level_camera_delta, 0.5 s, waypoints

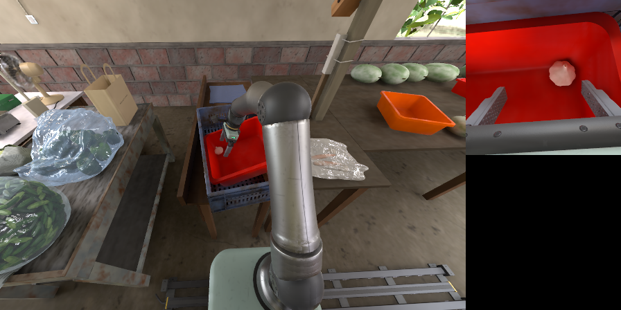R -45 552 565, -33 94 -7, -22 0 98, 106. Base. Camera 651, 0 74 68, 100 0 0

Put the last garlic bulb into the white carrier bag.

R483534496500499500500
